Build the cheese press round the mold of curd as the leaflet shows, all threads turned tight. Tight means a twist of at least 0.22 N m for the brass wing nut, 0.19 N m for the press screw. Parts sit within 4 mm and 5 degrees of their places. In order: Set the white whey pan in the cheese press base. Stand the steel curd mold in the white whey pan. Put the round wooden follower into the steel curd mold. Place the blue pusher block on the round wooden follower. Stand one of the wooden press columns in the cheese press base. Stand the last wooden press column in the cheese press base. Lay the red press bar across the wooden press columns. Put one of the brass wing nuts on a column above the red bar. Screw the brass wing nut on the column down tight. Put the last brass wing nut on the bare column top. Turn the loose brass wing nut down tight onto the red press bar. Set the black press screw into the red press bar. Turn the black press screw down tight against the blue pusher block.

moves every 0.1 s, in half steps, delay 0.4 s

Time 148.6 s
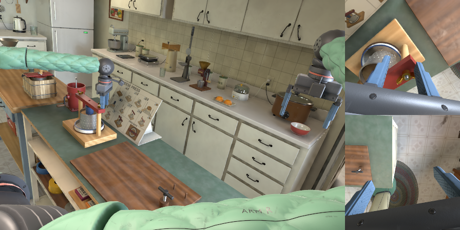C524 R608562410500600500587500451110e579539289 L425633546500600500491500400046e308574492

L489502542500476500500
L507502542500476500500
L523500530502478500500
L532500513502478500500e552492517
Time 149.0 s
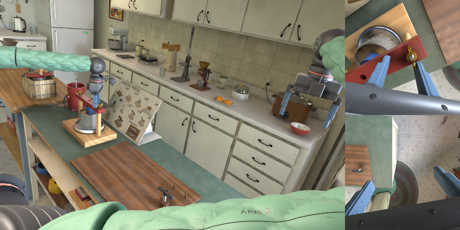C524 R607561410500600500587500451110e579539289 L414633547500600500508500400046e300574489

L538500499502476500500e550492515
L538500487500476500500e546494513
L525502469500478500500
L511500456500478500500
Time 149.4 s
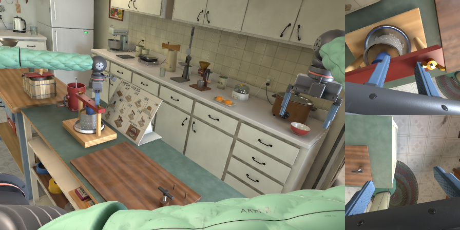C524 R608562410500600500587500451110e579539289 L415634555500600500525500403046e304575491

L489500452500478500500
L469500459500478500500
L455502465500476498500
L457502473500478498500e474498491
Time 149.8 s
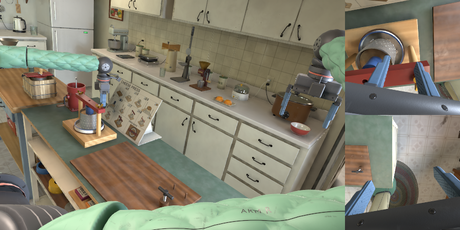C524 R607562410500600500587500451110e579539289 L422634553499600500541500409046e310573493

L488504488498488500500
L524504502
L530504503
hold
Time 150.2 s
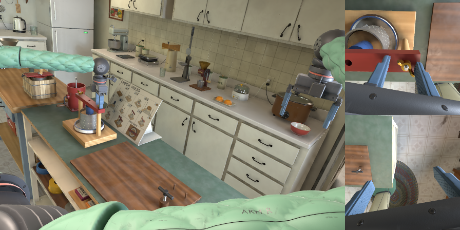C524 R607562410500600500587500451110e579539289 L418634544500600501556501417046e302574490

hold
hold
L494500498
hold
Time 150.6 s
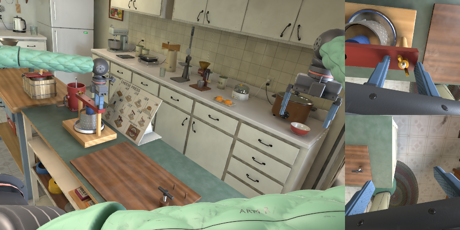C524 R607562410500600500587500451110e579539289 L420634543500600500560500420046e304573491

L498502500500500500460
L498502500500500500460
L498502500500500500460
L498502498500500500460
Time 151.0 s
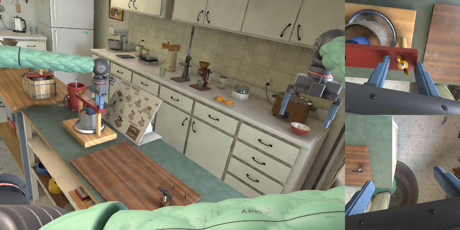C524 R607561410500600500587500451110e579539289 L419634543500600500560500420046e303573491

L496502498502500500480
hold
L496502498500522500500
L496502498500560500500e516500506
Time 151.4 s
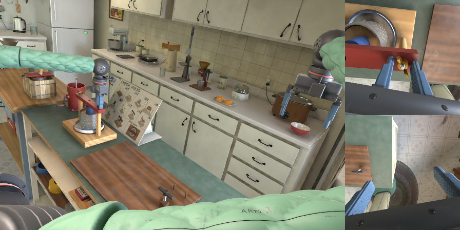C524 R608562410500600500587500451110e579539289 L420634543499600500560500420020e304573491

L496502498500588500500
L496502498500598500500
L496502498498600500500e514508506
L496502500498600500500
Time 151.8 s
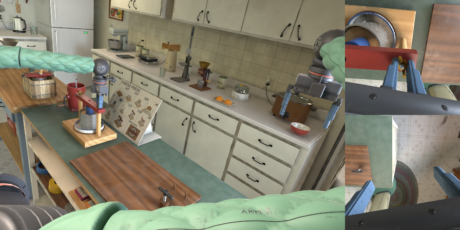C524 R607562410500600500587500451110e579539289 L420634543500600500555501417016e304573491

L496502500500600500500e516502506
L496502500500600500500
L496502500500594500500
L496502500500582500500e516502506
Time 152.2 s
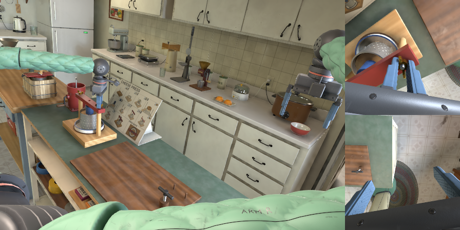C524 R607562410500600500587500451110e579539289 L420634543500600500490500401016e303575491

L496502500500570500500
L496502500500560500500
L496502500500544500500
hold
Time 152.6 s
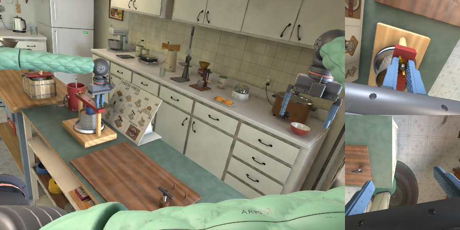C524 R607562410500600500587500451110e579539289 L420634543500600500427500432016e303576491

hold
hold
L496502500502508500500
L496502500502514500500
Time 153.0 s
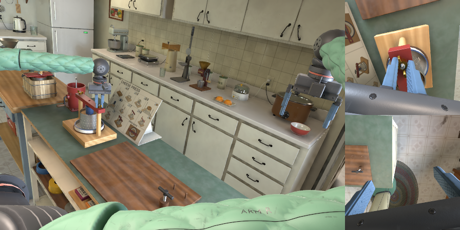C524 R607562410500600500587500451110e579539289 L420634543500600500405500468016e303576491

hold
hold
L496502498500504500524
hold
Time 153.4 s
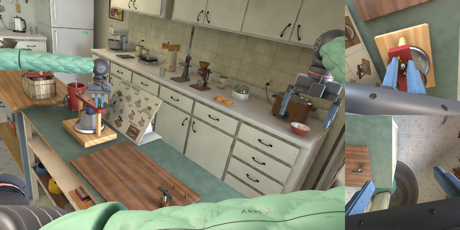C524 R607562410500600500587500451110e579539289 L420634543500600500404500471016e303577491

hold
hold
L498496500
L498484500e520484506
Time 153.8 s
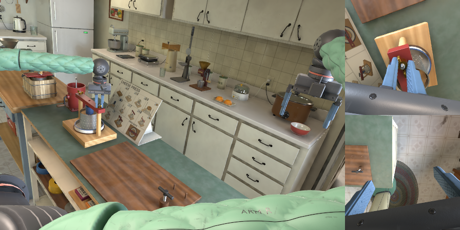C524 R607562410500600500587500451110e579539289 L420634543500600500403500475017e303577491

L500472498e516482504
L502460492500498500500
L506458486
L519462472500498500500
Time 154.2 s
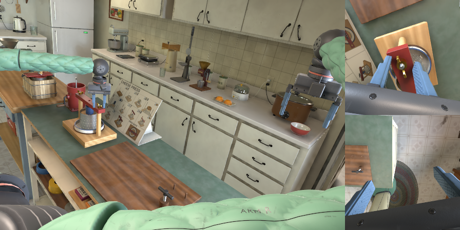C524 R607562410500600500587500451110e579539289 L419634543500600500403500476041e303577491

L535478457500496500500
L551490439500492500500e546486513
L561502427500492500500e554486515
L568510419500492500500e560494517
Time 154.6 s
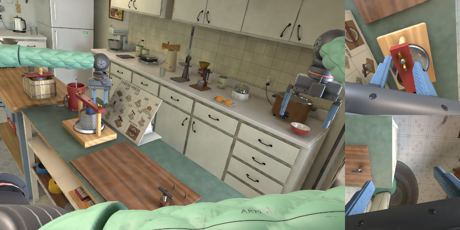C524 R607562410500600500587500451110e579539289 L421626542500600500403500475041e304573491

L568516419500490500500e560502517
L570522415498488498500e566500517
L568524417498488498500
L566524419500488500500
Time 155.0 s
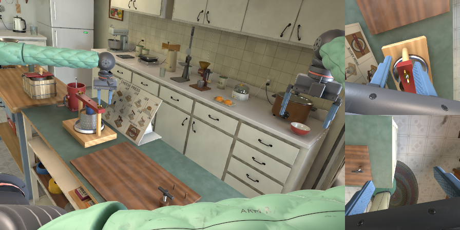C524 R607562410500600500587500451110e579539289 L431623530499600501404500471041e310570492

L566524421500488500500e578504514
L568524419500488500500e580500512
L568524417500488498500e582502510
L566522419500488498500e584506508
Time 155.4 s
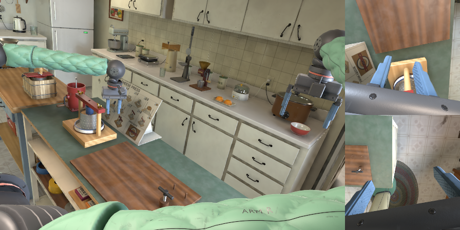C524 R607562410500600500587500451110e579539289 L446627513500600500407500463041e320570495

L570522417500488500500e590504506
L568524419500488500500e590506504
L566524421498486498500e592506500
L566524419498486498500e592508498
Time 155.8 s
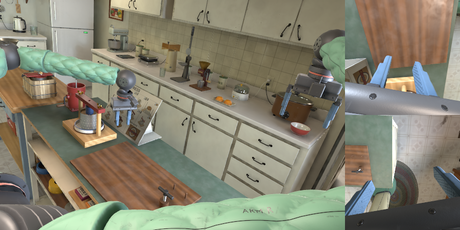C524 R608562410500600500587500451110e579539289 L461632496499600500411500455041e334570497

L566524419500488500500e598508494
L568522419500488500500e602506490
L570522417500488500500e604508486
L566524419500490498500e598512484
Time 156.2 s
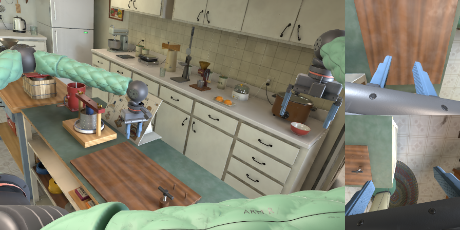C524 R608562410500600500587500451110e579539289 L476637478499600500415500447041e352571498

L568528417500490498500e602516480
L566528423500490498500e600514476
L564534423500490500500
L559536429500490500500
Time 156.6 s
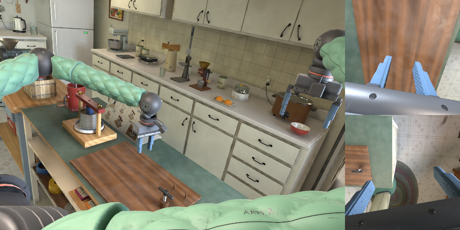C524 R608562410500600500587500451110e579539289 L491642461499600500421499439041e371572496

L553540435500492498500
L539542449500494498500
L525542465
L514534482500498500500e532518487
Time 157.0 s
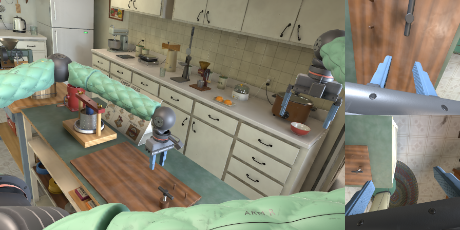C524 R608562410500600500587500451110e579539289 L506648444499600500425499433041e390574491

L504526492500498500500
L500514496
L498506498
L498500500500500498500
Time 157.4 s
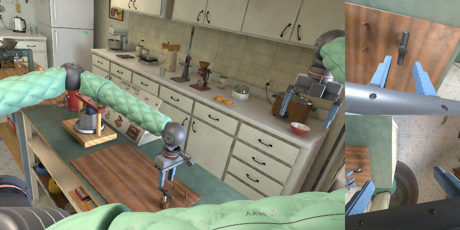C524 R608562410500600500587500451110e578539290 L516657433499600500428500430041e403580487

hold
L496502500
L498512500500498500500
L498524500
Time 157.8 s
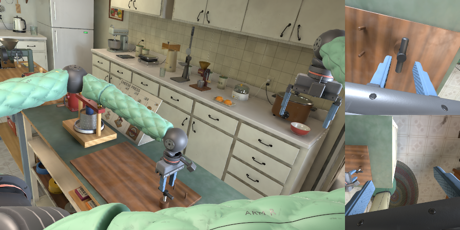C524 R607562410500600500587500451110e579539289 L517660432499600500429499429041e405581486

L500536500500498498500
L500540502500498498500
L498534500
L498524500
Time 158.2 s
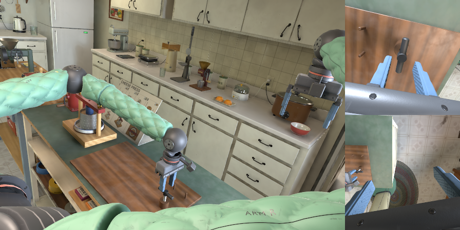C524 R607562410500600500587500451110e579539289 L517661432500600500429500429041e405582486

hold
L496504498
L496500498
Le510498496
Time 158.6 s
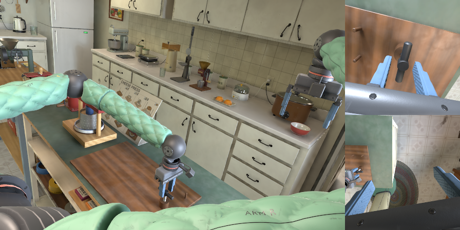C524 R607562410500600500587500451110e579539290 L517669432500600500430500428041e405587486

hold
hold
L496502498500500500460
hold
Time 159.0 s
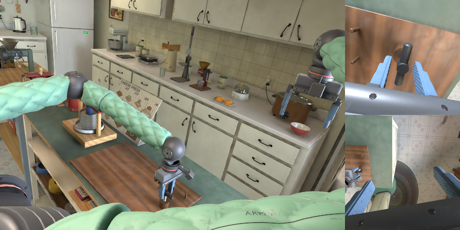C524 R607562410500600500587500451110e579539289 L517670432500600500430500428041e405588486

hold
hold
L498498500
L498486500
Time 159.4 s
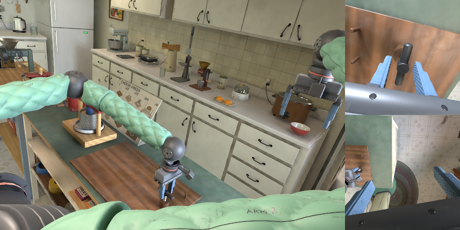C524 R607562410500600500587500451110e579538289 L517670432500600500430500428039e405587486

L498468498
L496448498
L494436502500498500500
L484432514500496500500e486462504
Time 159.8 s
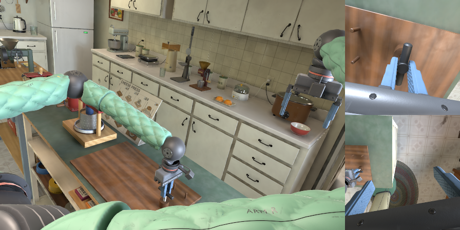C524 R607562410500600500587500451110e579538289 L517670432500600500430500428019e405587486

L473440527500494500500e476466508
L457444543500492500500e454472517
L441446561500490500500e438474521
L431454573500490500500e424476524
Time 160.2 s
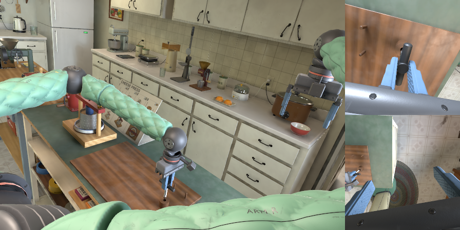C524 R607562410500600500587500451110e579538289 L516658433500600500431500428019e404583487

L428458577500488500500e420478522
L426462578500486500500e416480520
L428466575500486500500e420484516
L426466580500486500500e416486514
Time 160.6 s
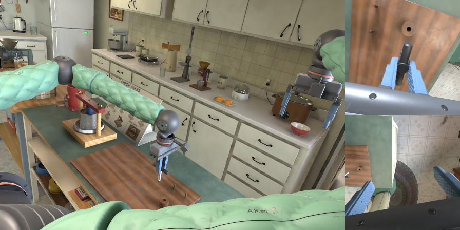C524 R607562410500600500587500451110e579538289 L507647443500600500436500423019e393575491

L426468580500484502500e422486510
L424466582500484502500e418488508
L424470580500484500500e426490504
L424470580502484500500
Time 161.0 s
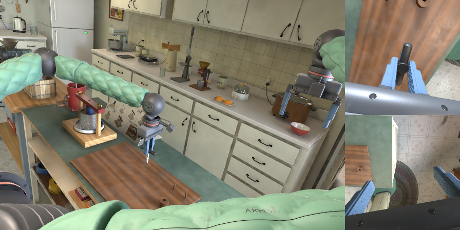C524 R607562410500600500587500451110e579538289 L492639460501600500443500418019e373570495

L426468580502482500500
L426466580500482500500e434494497
L424468582500482500500e436488493
L424468580500484500500e440488491
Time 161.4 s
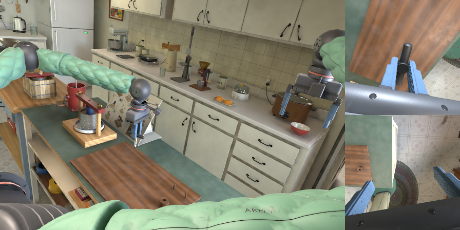C524 R607562410500600500587500451110e579538289 L476632478500600500454500411019e353568497

L426470578500484502500e446498493
L426466580500482500500e448494491
L424470582500482500500e452496491
L424470580502484500500e458498491
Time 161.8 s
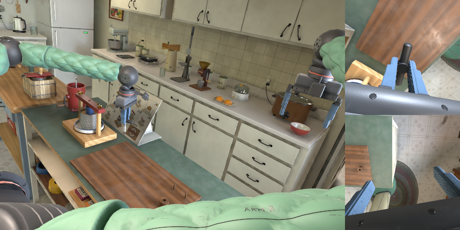C524 R607562410500600500587500451110e579538289 L461625495501600500466500406019e335566497

L426466580502484500500e464494491
L426468580500484500500e468494491
L424470580500484500500e470496491
L424474580500484502500e472496491
